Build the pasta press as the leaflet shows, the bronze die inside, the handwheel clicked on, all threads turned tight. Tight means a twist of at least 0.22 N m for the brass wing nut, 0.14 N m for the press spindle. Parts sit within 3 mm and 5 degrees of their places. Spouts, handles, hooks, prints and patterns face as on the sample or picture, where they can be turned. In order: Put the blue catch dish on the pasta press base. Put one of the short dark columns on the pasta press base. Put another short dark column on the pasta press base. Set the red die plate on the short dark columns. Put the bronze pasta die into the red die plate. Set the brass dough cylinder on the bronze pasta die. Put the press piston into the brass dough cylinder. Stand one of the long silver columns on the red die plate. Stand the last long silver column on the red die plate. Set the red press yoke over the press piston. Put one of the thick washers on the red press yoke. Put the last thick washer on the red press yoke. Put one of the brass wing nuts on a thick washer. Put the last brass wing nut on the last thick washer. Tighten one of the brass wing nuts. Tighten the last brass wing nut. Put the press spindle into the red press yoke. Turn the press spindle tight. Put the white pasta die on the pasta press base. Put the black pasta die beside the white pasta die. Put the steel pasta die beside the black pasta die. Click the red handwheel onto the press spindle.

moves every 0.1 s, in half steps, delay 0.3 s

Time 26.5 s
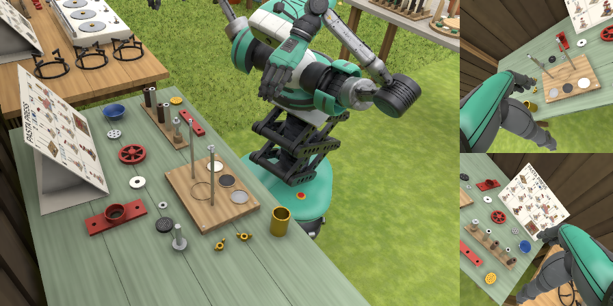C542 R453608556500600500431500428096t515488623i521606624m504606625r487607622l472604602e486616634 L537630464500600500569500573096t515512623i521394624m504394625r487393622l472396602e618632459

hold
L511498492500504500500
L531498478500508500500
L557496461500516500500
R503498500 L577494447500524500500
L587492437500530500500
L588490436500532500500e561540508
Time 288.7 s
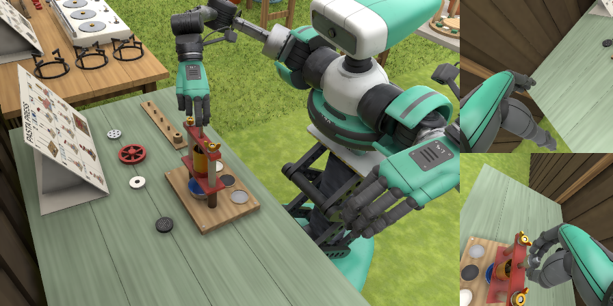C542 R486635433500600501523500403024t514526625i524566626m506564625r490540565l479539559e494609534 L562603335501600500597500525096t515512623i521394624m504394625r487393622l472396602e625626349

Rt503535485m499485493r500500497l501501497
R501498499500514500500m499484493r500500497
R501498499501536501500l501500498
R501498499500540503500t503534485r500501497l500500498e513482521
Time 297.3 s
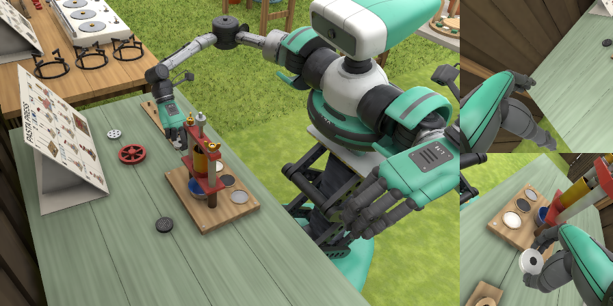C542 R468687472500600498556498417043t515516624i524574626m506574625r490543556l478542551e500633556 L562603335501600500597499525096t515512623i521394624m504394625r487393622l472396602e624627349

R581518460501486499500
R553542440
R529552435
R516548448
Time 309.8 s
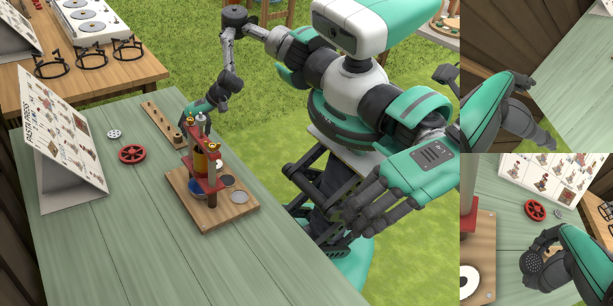C542 R480688479498600499400498504043t515514625i524572625m506572625r490542556l478542551e507628566 L562603335501600500597500525096t515512623i521394624m504394625r487393622l472396602e624627349

R563518407501514499500e462492344
R555518404e480502357
R543518413
R532514427
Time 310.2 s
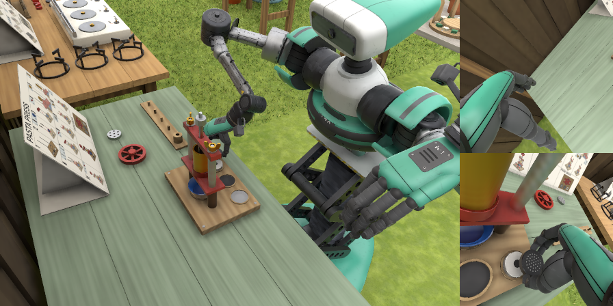C542 R495692462498600500403498523043t515514625i524572625m506572625r490542556l478542551e491621536 L562603335501600500597499525096t515512623i521394624m504394625r487393622l472396602e624627349

R519508453
R507502479
R501500496
hold
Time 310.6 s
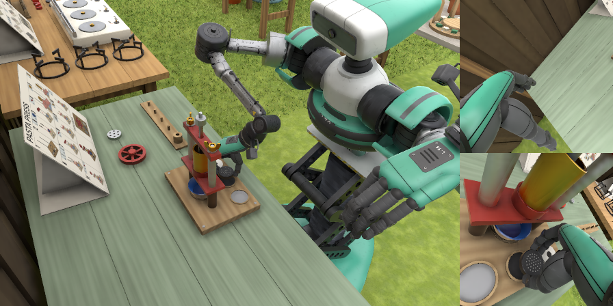C542 R503696446499600501403499524043t515514625i524572625m506572625r490542556l478542551e489622511 L562603335501600500597500525096t515512623i521394624m504394625r487393622l472396602e624627349

hold
R499504499503498497500
R499508499506498497500
R497512500
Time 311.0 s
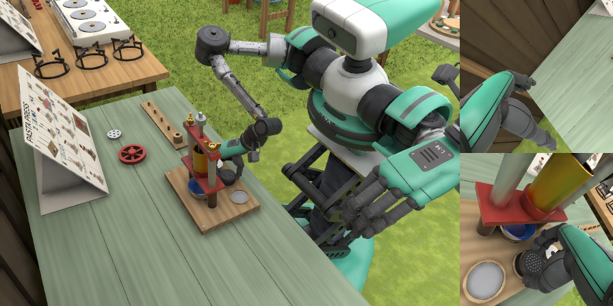C542 R503696444499600500403499524043t515514625i524572625m506572625r490542556l478542551e489623508 L562603335501600500597500525096t515512623i521394624m504394625r487393622l472396602e624627349

R499510501
R500508500
R500508500
R500506500
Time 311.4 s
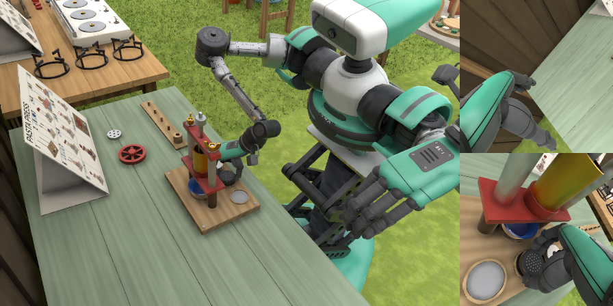C542 R503698444500600503403500523043t515514625i524572625m506572625r490542556l478542551e489623507 L562603335501600500597500525096t515512623i521394624m504394625r487393622l472396602e624627349

R500504500501502499500t500512498i499494499m501494498r500501499
Rt500504500i500498500m500498500r500501500
R501500501500504500500t500499500i500501500m500501500r500499500
Rt500499500r500499500
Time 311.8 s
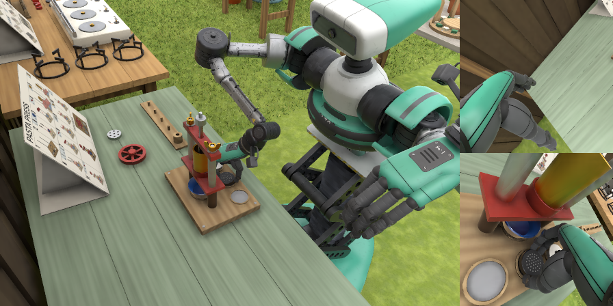C542 R503699444500600503403500523043t515514625i524572625m506572625r490542556l478542551e489624507 L562603335501600500597500525096t515512623i521394624m504394625r487393622l472396602e624627349

Rt500499500i500502500m500502500
R500500500t500498500i500503500m500503500
Rt500495500i500507500m500508500r500500502l500499501
Rt500496500i500508500m500511500r500499504
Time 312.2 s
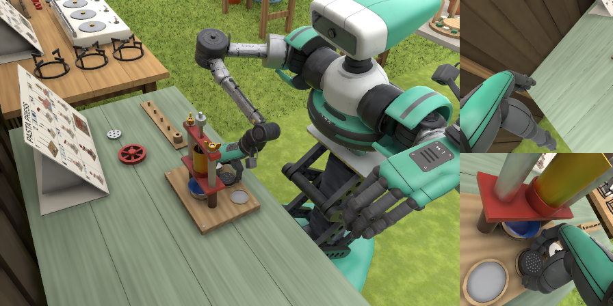C542 R503699444500600503403500525046t515512625i524573625m506573625r490542556l478542551e489625507 L562603335501600500597500525096t515512623i521394624m504394625r487393622l472396602e624627349

Rt500500499m500507500l501498505
Rt500503500m500502500r500499506l501499503
R501488501l501498504
R499468504r500500504l501498503e501478510
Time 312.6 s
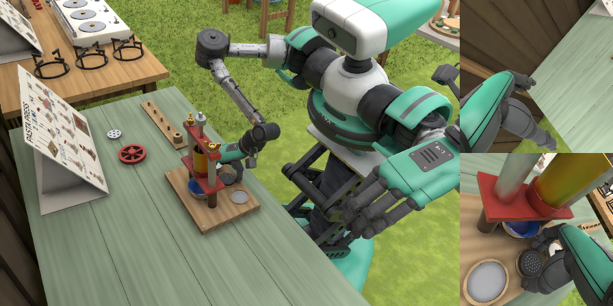C542 R503699444501600503403500525058t515508625i524581625m506582625r490541559l478541552e489625506 L562603335501600500597500525096t515512623i521394624m504394625r487393622l472396602e624627349

R493446521t500497500i500504500m500503500r500500502l501499503e504452530
R487436549r500500502e507438561
R478434575i500503500e509450592
R468440587r500500501l500501501e512472615
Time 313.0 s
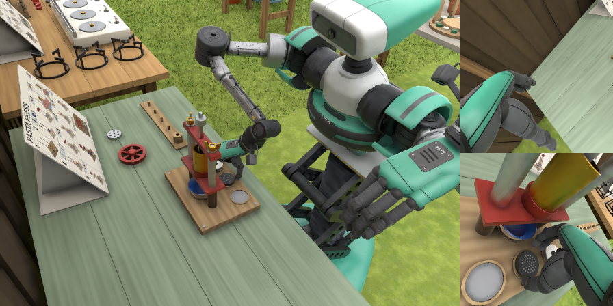C542 R503696445500600503403500525056t515511625i524582625m506583625r490540564l479538557e489623507 L562603335501600500597500525096t515512623i521394624m504394625r487393622l472396602e624627349

R458446589e519488630
R450450589e530500628
R441456586l500500501e539512622
R433462580
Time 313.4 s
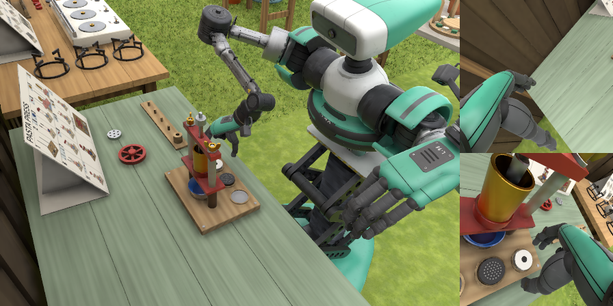C542 R498683459500600503403500525063t515508625i524586625m506586625r490540566l479539559e491614524 L562603335500600500597500525096t515512623i521394624m504394625r487393622l472396602e624627349

R424468574
R416476569
R409482564
R406486559
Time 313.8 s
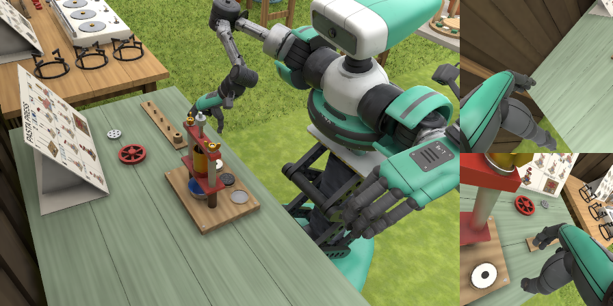C542 R486674476501600503403500525063t515508625i524586625m506586625r490540566l479539560e498616550 L562603335500600500597500525096t515512623i521394624m504394625r487393622l472396602e624626349

R402492554
R401500550500500503500
R398506544
R396512540497500503500
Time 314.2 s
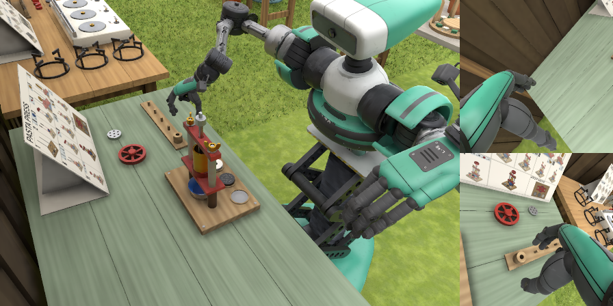C542 R467671489501600503403500525063t515508625i524586625m506586625r490540566l479539560e507623565 L562603335500600500597500525096t515512623i521394624m504394625r487393622l472396602e624626349

R395518533
R397524529
R397530523
R395536519499500504500e472490469
